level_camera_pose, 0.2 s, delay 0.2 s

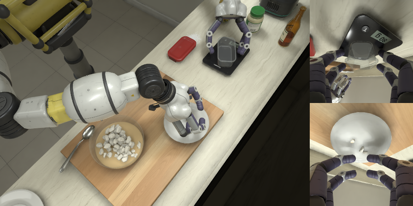R 94 909 418, 50 87 1, -2 0 100, 34, tips 29 -30 210, 29 30 211, -29 30 211, -29 -30 211. L 281 947 811, -9 72 -69, 99 0 -13, 120, tips 29 73 235, 29 -73 234, -29 -73 235, -29 74 235. Camera 1001, -8 88 48, 100 9 0
R524727354550587501498500600034t500500500i500500500m500500500r500500500 L570737453491572431599500487120t500500500i500500500m500500500r500500500

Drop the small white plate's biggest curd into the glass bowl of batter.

R524734355550587505497495600034 L571725457491572431599500487121
